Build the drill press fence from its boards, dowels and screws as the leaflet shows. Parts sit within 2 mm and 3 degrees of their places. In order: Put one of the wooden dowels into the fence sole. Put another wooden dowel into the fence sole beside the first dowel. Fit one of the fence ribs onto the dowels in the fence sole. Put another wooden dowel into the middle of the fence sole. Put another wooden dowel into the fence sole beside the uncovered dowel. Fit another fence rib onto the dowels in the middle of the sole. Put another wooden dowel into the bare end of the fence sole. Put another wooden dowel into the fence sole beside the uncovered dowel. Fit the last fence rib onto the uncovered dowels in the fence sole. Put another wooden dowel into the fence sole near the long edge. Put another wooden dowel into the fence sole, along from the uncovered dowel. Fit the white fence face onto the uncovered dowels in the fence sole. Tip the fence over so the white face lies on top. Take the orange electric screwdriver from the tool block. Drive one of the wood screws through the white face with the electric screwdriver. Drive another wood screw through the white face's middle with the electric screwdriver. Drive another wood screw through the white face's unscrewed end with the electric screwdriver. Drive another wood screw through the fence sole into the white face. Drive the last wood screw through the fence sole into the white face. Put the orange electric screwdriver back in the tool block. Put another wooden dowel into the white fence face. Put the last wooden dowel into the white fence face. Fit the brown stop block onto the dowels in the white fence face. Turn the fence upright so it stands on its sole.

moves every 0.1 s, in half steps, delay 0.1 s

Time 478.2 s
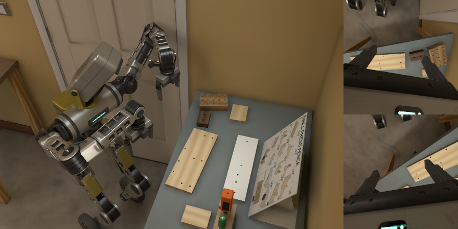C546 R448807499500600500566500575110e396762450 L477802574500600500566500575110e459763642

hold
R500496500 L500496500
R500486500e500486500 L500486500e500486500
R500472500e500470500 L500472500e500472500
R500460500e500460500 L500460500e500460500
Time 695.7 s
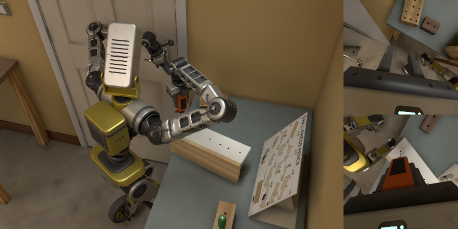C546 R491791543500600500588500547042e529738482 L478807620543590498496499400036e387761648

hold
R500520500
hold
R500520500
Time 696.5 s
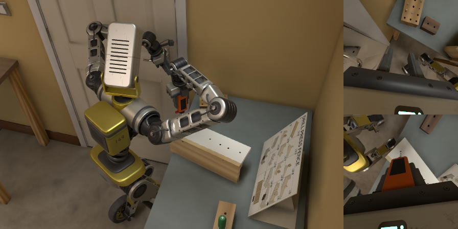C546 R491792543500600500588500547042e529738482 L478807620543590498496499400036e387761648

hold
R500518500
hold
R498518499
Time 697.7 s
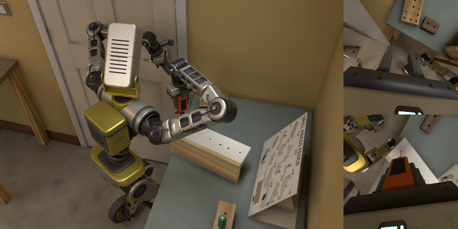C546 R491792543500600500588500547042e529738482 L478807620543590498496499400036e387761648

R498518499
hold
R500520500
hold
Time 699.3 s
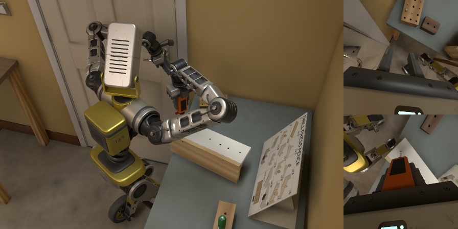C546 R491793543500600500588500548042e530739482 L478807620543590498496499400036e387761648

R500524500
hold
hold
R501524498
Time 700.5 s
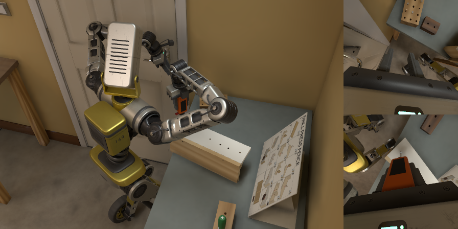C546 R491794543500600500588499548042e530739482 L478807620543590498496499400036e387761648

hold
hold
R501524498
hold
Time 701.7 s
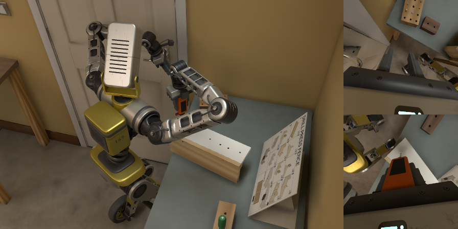C546 R491795543500600501588500548042e530739482 L478807620543590498496499400036e387761648

hold
hold
R500524500
R500528500
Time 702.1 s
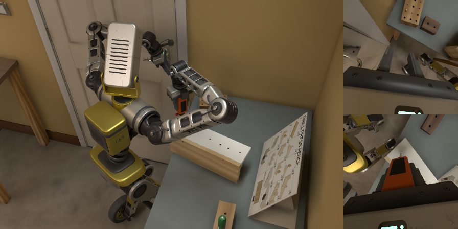C546 R492795543500600501588500548042e530739482 L478807620543590498496499400036e387761648

hold
hold
R501520498
R501512498
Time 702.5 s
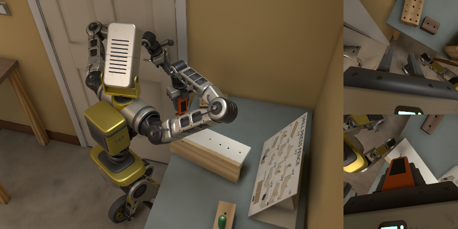C546 R491795543500600500587500549042e530739482 L478807620543590498496499400036e387761648

R498504499
R498492499
R498472499
R498454499
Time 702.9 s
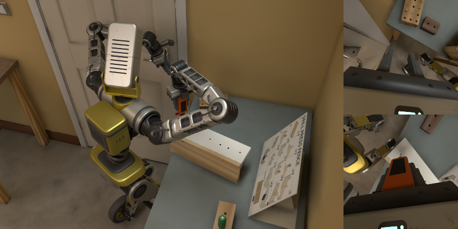C546 R492794543500600500589500547042e530739482 L478807620542591498496499400036e387761648

R500458500e489484495
R500470500
R500476500
R499478502
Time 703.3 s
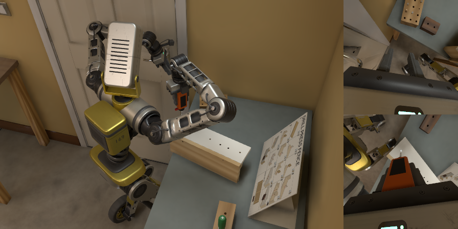C546 R491786543499600500589501546042e528737481 L478807620542590498496499400036e387761648

R500486500
R500494500
hold
hold
hold
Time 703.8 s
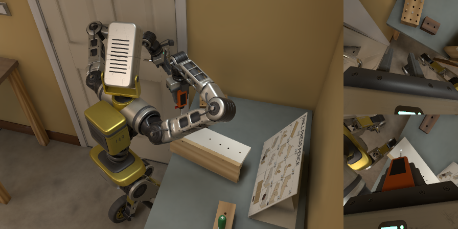C546 R491784543499600500589500547042e528736481 L478807620542591498496499400036e387761648

hold
R500500500
R499502502
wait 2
R500498500
hold
R500494500 L500496500
R500482500e497484498 L500484500e500486500
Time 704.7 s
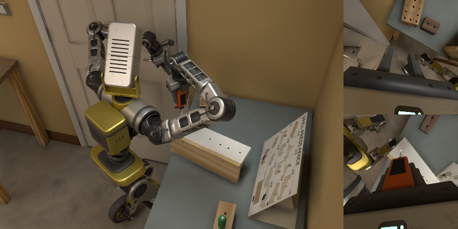C546 R491784543499600500589500547042e528736481 L478807620542591498496499400036e387761648

R500466500e497466498 L500468500e500470500
R500454500e498456499 L500456500e500458500
R500448500e500456500 L500450500e500454500
R500450500e500456500 L500452500e500456500
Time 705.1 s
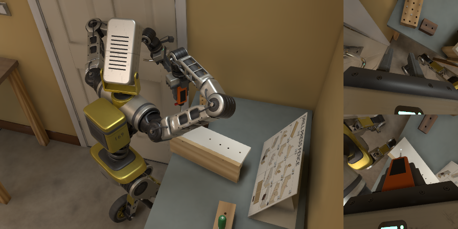C546 R491776543499600501589500546042e527728481 L478800620542591498496499400036e387753648

R498454499e500456500 L500454500e500456500
R500458500e500456500 L500458500e500458500
R500458500e500458500 L500458500e500458500
R500460500e500460500 L500464500e500460500
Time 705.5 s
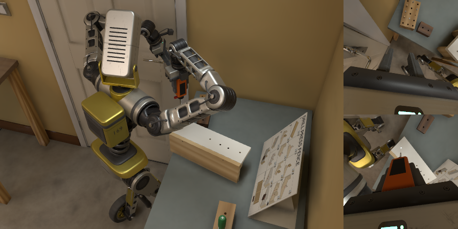C546 R491768543499600500589500547042e527721481 L478791620542590498496499400036e387746648

R500470500e503462500 L500474500e499464502
R500486500 L500488500e499478502
hold
R500498500
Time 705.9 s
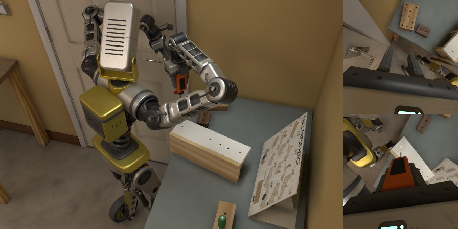C546 R491762543499600500588500547042e528714481 L478785620542591498496499400036e387739648

hold
hold
R513506516503500500500
R529516535504498501500
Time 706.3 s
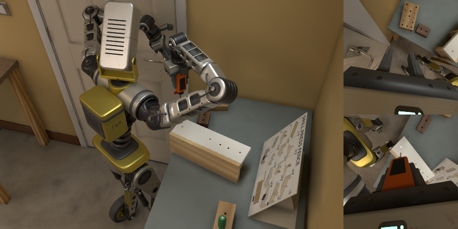C546 R491762543499600500589500547042e528714481 L478785620542590498496499400036e387739648

R548528558508496503500 L500500500
R559536573509496504500
R564540579508498503500e520522541
R566540580507498500500e516518543
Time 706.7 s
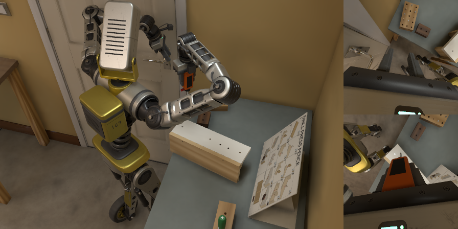C546 R502769557497600506587500549042e533719489 L478785620542591498496499400036e387739648

R566538580507498500500e516518547
R567540579507500500500e515520552
R567540579e512522557
R567540579e508522562
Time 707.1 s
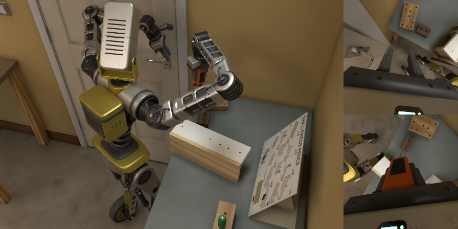C546 R515777571496599509587499549042e535722497 L478785620542590498496499400036e387738648

R565542577501502498500e505524567
R567544576500502497500e500526570
R565548575498502496500
R562552572495504497500
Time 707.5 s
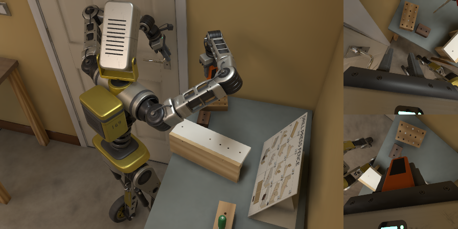C546 R531788590497600509588498548042e536730515 L478785620542591498496499400036e387739648

R552566561492504497500
R541574546492502497500
R524568524493502495500
R509554509495502497500
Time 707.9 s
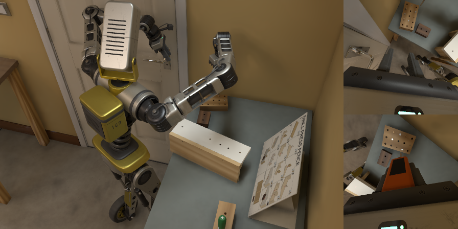C546 R540801601499600503589500546042e535737527 L478785620542591498496499400036e387739648

R500530500
hold
hold
hold
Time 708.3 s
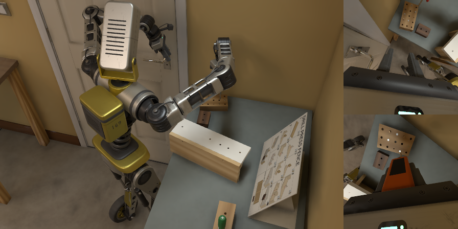C546 R542809601500600501589499545042e535741530 L478785620542591498496499400036e387739648

hold
hold
R500494500
hold
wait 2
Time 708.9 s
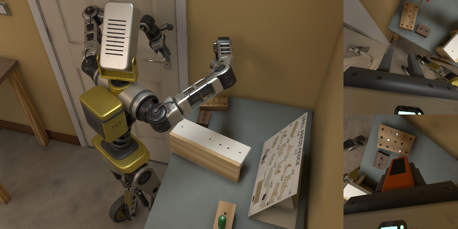C546 R542808601500600501589499545042e535741530 L478785620542591498496499400036e387739648

R497508500
R496516499497498500500
R496520499
R497520500
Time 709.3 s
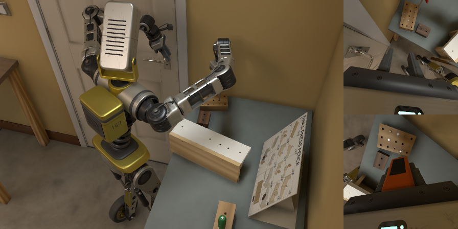C546 R541810601500600500589500546042e535742530 L478785620542591498496499400036e387739648

R498518499
R500512497
R500504500
R500500500
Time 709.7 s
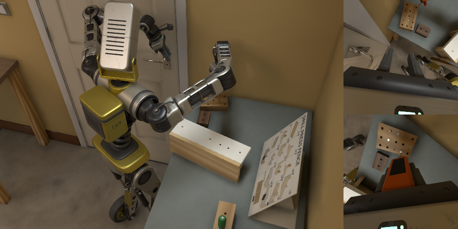C546 R541814601500600500589500546042e535744531 L478785620542591498496499400036e387739648

hold
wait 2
R500500500
hold
R500502500
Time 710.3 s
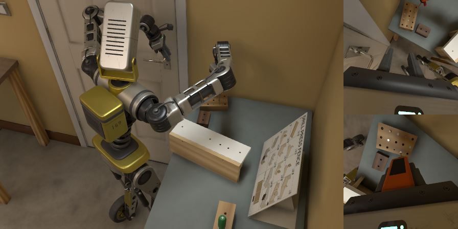C546 R541814601500600500589500546042e535744531 L478785620542591498496499400036e387739648

R499504502
R499506502
R500506500
R501510498
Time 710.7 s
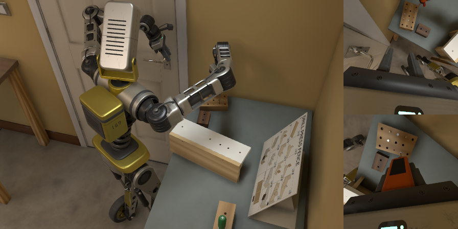C546 R541815602500600500589500546042e535745531 L478785620542591498496499400036e387739648

R501512498
hold
hold
R501504498
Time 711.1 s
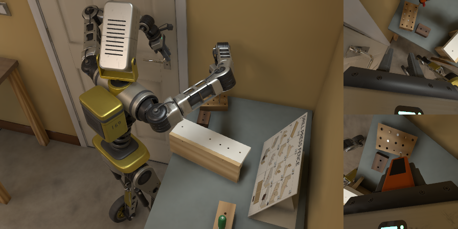C546 R541816602500600501589500546042e535745531 L478785620543590498496499400036e387739648

R500494497
R498484499
R500474500
R500466500e496480499
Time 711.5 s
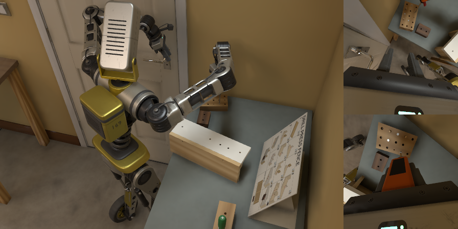C546 R541814602500600500589500546042e535744531 L478785620542591498496499400036e387739648

R500464500e496478499
R500460500e495478497
R499460502
R499472502
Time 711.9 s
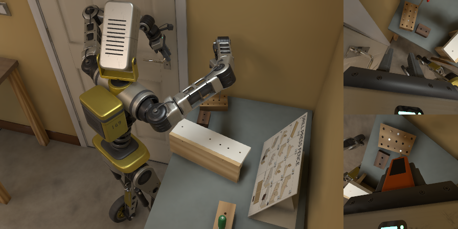C546 R541807602500600500589500546042e534740531 L478785620542591498496499400036e387739648

hold
hold
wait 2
R501514498
R501530498
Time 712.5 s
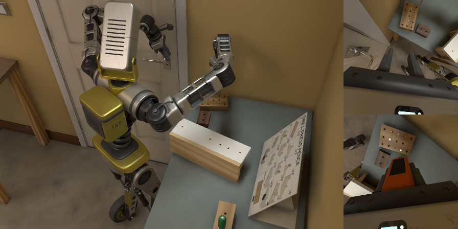C546 R541804602500600500589500546042e534739531 L478785620542591498496499400036e387739648

R500538497
R498534499
R498526499
R498516499
